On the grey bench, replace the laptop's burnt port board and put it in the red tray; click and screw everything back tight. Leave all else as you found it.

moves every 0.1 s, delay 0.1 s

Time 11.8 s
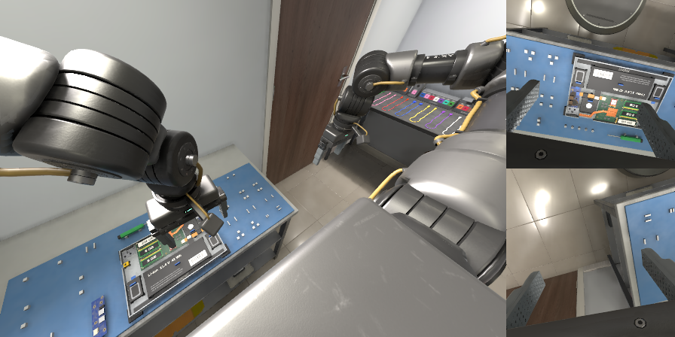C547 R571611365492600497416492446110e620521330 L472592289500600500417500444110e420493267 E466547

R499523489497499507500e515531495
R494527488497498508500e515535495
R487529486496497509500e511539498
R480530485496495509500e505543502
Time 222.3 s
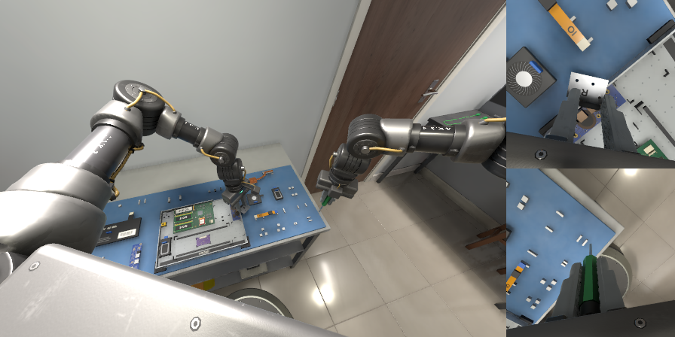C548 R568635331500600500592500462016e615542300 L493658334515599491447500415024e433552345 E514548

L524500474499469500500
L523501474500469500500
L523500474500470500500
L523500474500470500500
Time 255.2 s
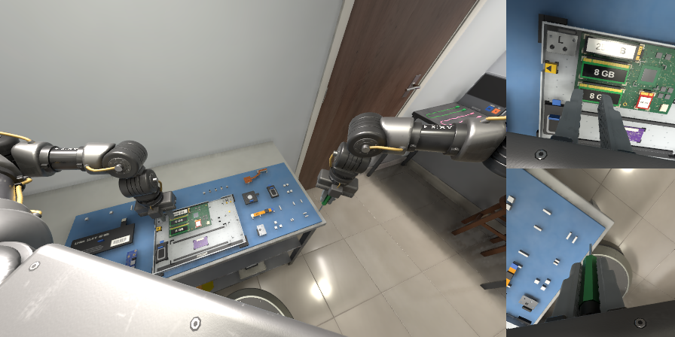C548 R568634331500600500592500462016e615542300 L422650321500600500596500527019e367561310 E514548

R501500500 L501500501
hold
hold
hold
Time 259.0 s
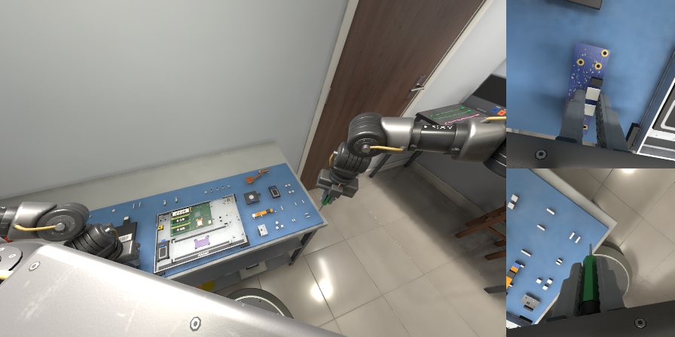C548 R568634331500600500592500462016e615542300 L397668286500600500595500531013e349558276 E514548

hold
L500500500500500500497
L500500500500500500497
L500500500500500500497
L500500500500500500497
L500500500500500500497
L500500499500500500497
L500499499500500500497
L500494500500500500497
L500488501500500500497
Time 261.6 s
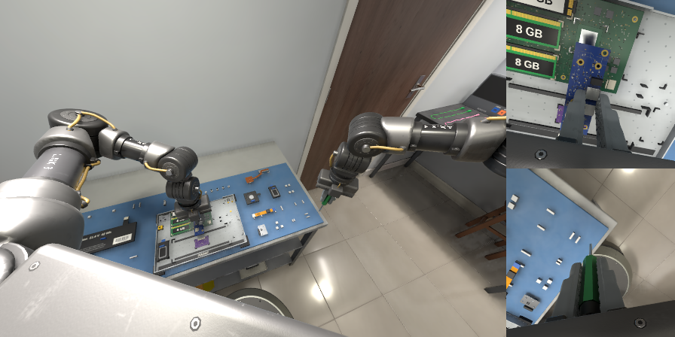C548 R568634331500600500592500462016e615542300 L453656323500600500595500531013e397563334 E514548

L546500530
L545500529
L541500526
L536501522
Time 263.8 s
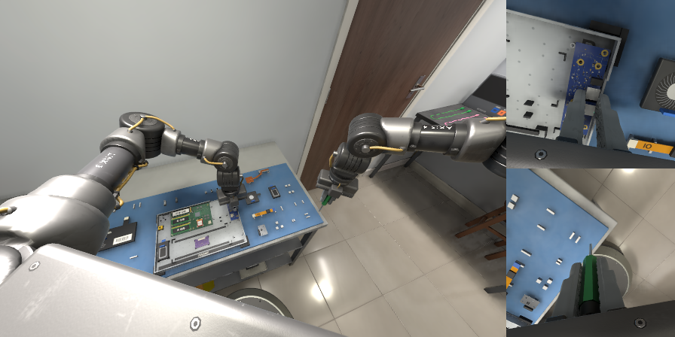C548 R568634331500600500592500462016e615542300 L481667341500600500595500531013e427570342 E514548

hold
hold
hold
L500500500
hold
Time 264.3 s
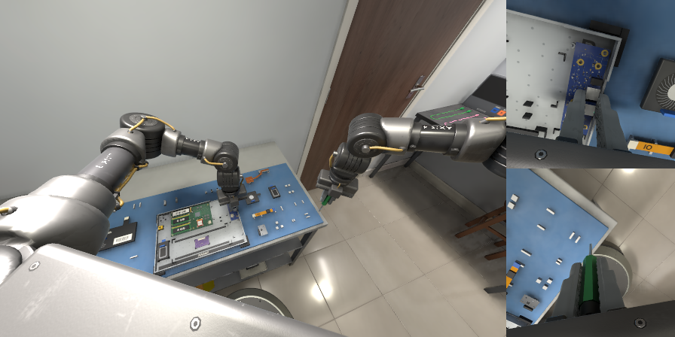C548 R568634331500600500592500462016e615542300 L481667341500600500595500531013e427570342 E514548

hold
hold
L500500500500500500510
L500500500500500500507
hold
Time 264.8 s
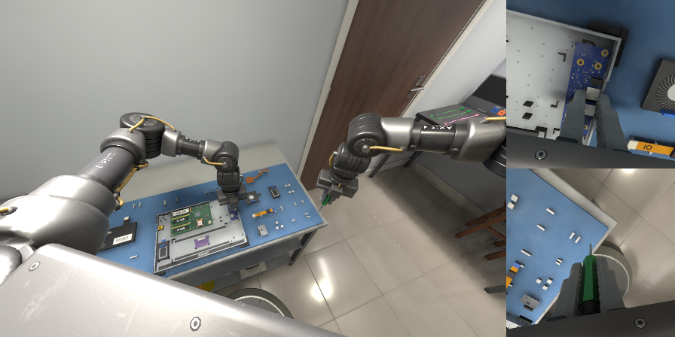C548 R568634331500600500592500462016e615542300 L481667341500600500595500531020e427570342 E514548

hold
L500500500
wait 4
L500495499
L499490500500502500500
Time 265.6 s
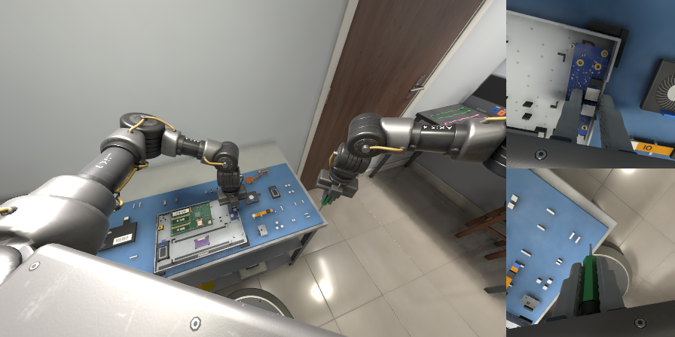C548 R568634331500600500592500462016e615542300 L481667341500600500595500531020e427570342 E514548

L493486505500509500500
L486486510499519501496
L478491515498530501500
L474496520498539501500
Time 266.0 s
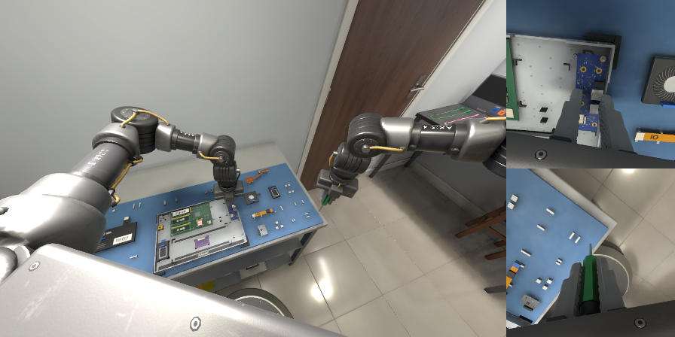C548 R568634331500600500592500462016e615542300 L476661345499600499600501506016e423564343 E514548

L471499523498542501496
L471498524498544501500e486486498
L470499522498544501500e487486498
L471498522498544500500e490486499
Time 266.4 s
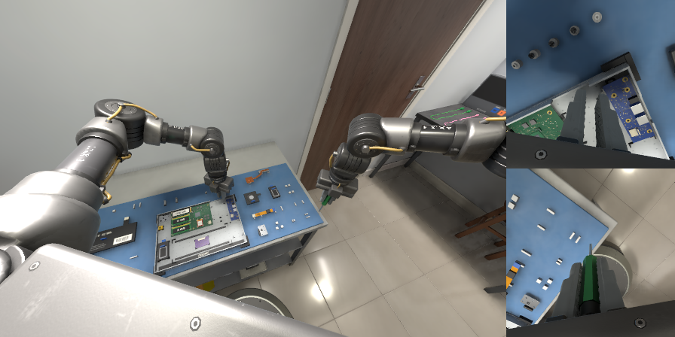C548 R568635331500600500592500462016e615542300 L464661354496600497585501447012e417559342 E514548

L470499522498543501500
L472499522499541501500
L477502518499533500503
L484505513499525500500
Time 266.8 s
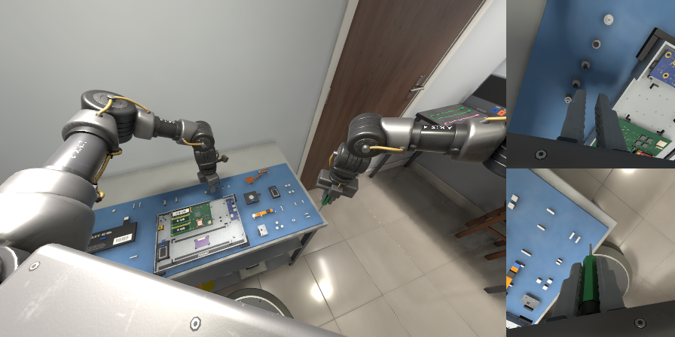C548 R568634331500600500592500462016e615542300 L453661362494600497547501412012e414556341 E514548

L492509507500514500500
L497511502500505501496
L500508499
hold
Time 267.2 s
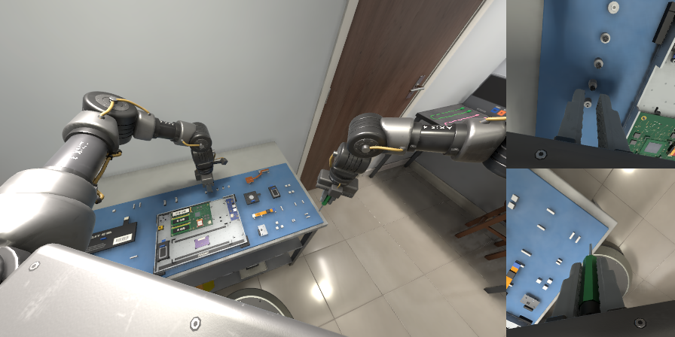C548 R568634331500600500592500462016e615542300 L450665365493600497531500405011e414557341 E514548

L500500500
hold
hold
L500502500
L500504500500500500503
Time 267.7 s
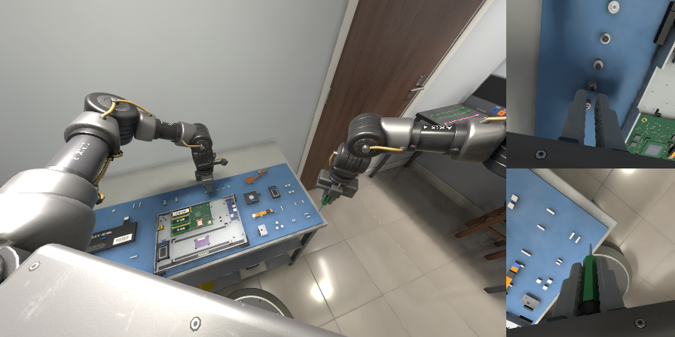C548 R568634331500600500592500462016e615542300 L450665365493600498531500405011e414557341 E514548

L500505500
L499504500
L499503499500500500496
L500502499
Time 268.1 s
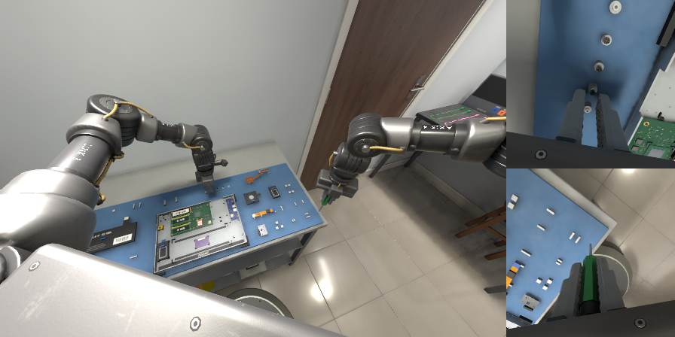C548 R568634331500600500592500462016e615542300 L450667365493600498531500405014e414558341 E514548

hold
hold
L500500500500500500497
hold
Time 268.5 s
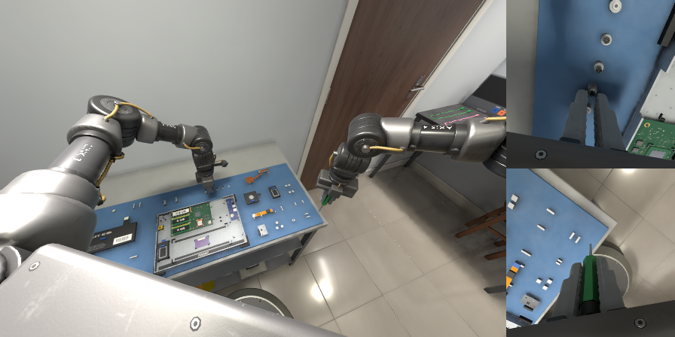C548 R568634331500600500592500462016e615542300 L450667365493600498531500405009e415559341 E514548

L500500500500500500497
hold
hold
L500500500500500500505
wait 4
L500498500
L500495500
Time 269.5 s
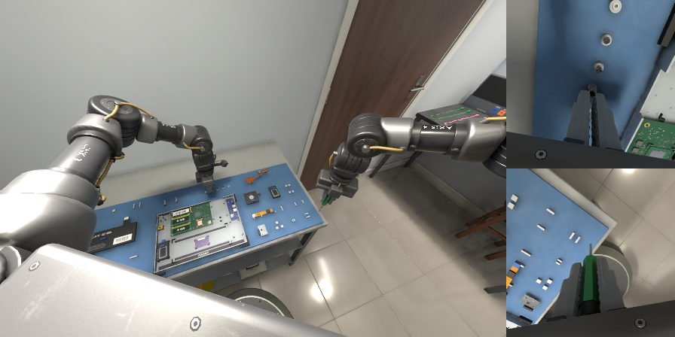C548 R568634331500600500592500462016e615542300 L450667365493600498531500405005e415559341 E514548

L500490500
L501487498
L509486489
L519488479
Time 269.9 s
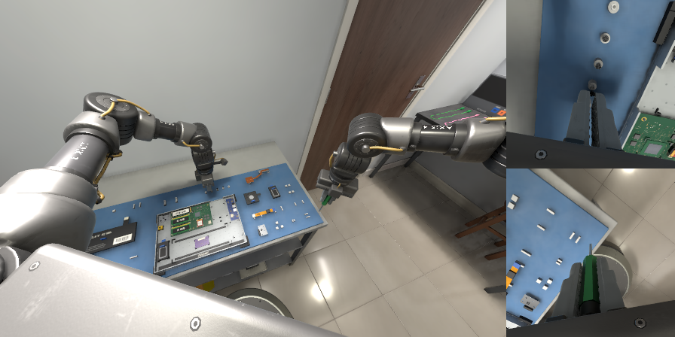C548 R568634331500600500592500462016e615542300 L450664365493600498531500405005e414557341 E514548

L529494468e514496504
L536498462
L538499459
L537500460
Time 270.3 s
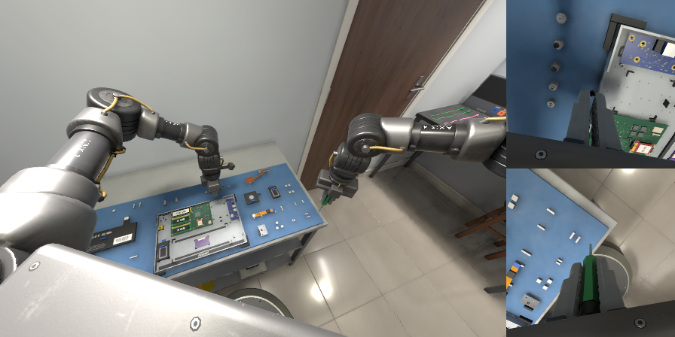C548 R568634331500600500592500462016e615542300 L461661353493600498531500405005e418555342 E514548

L531502465
L524504473
L513508485
L505511494
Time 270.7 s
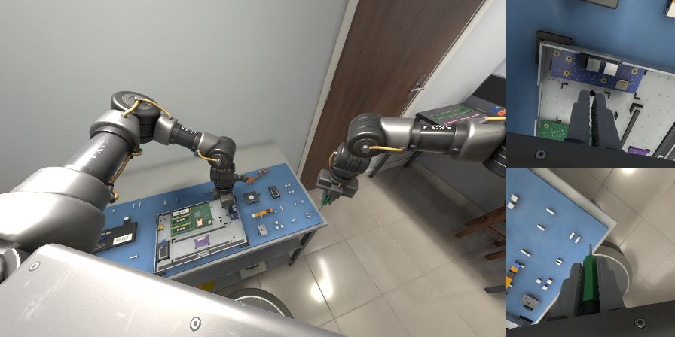C548 R568634331500600500592500462016e614542300 L474661339493600498531500405005e429558344 E514548

hold
L500502500
L500500500
hold
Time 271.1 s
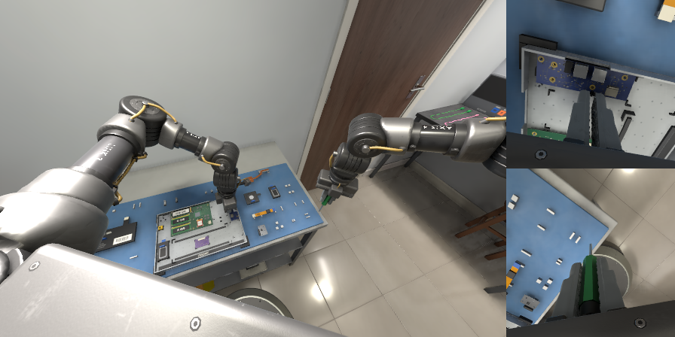C548 R568634331500600500592500462016e615542300 L475664337493600498531500405005e430560344 E514548

hold
hold
L500500500500500500507
L500501500
L500502500
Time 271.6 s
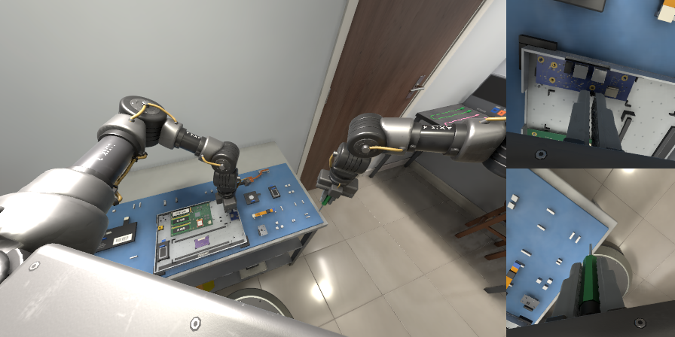C548 R568634331500600500592500462016e615542300 L475664337493600498531500405005e430561344 E514548

L500502500
L500502500
L500502500
L500503500
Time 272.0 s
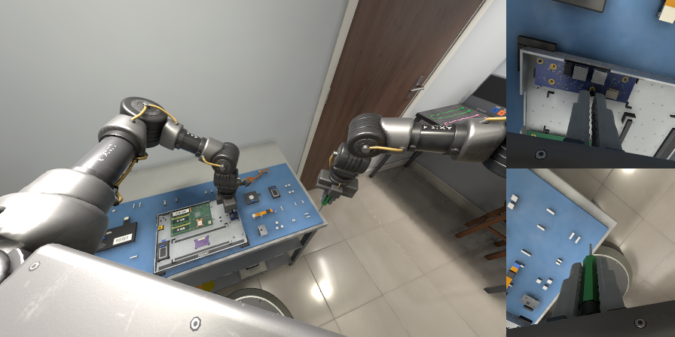C548 R568634331500600500592500462016e615542300 L475665337493600498531500405005e431561344 E514548

L500503500
L500502500
L500502500
L500502500
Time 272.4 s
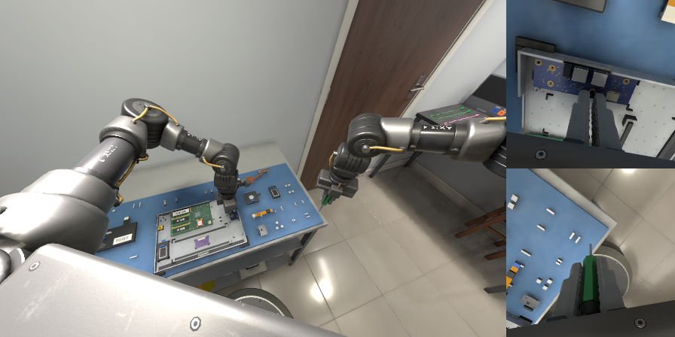C548 R568634331500600500592500462016e615542300 L476666337493600498531500405005e431562344 E514548

hold
L500500500
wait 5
L500500500500500500510
L500500500500500500505
hold
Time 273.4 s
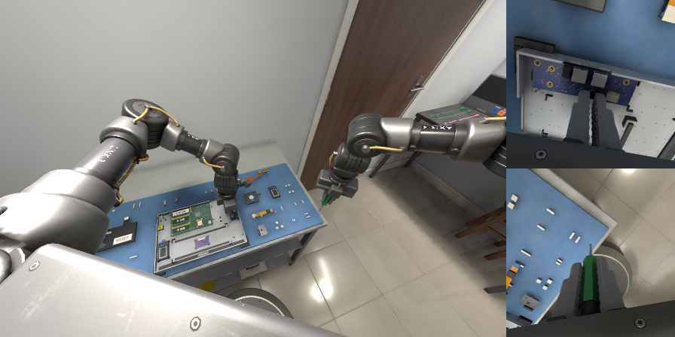C548 R568634331500600500592500462016e615542300 L476667337493600498531500405005e431562344 E514548

hold
hold
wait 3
L500495500
L501489499
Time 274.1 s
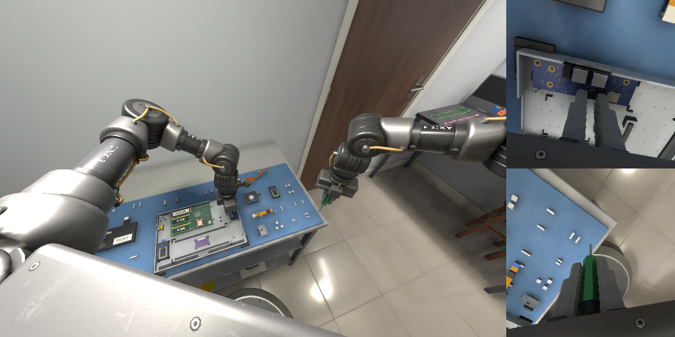C548 R568634331500600500592500462016e615542300 L476667337493600498531500405010e431562344 E514548

L506482496501500499500
L513479491501500498522
L527485483501500495500
L538494476502500493500
